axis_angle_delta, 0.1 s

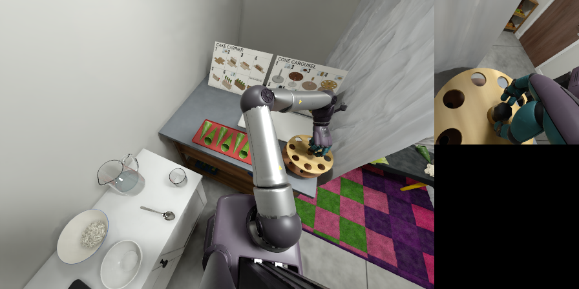R 431 -255 149, 1 0 -100, -93 -36 -1, 36, tips 15 21 124, 24 73 125, 6 73 125, -10 41 63, -22 40 57. Base. Head 8 58. Camera 12 163 759, 52 7 -85, 14 -99 0

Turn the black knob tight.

position: 0.0 0.0 0.2; rotation: -0.02 0.01 1.00 37.0; gripper: 3.7; thumb: 0.0 0.0 0.0; index: 0.0 -0.1 0.0; middle: 0.0 0.0 0.0; ring: 0.0 0.0 0.2; little: 0.0 0.0 0.2
base: 0.0 0.0 0.0
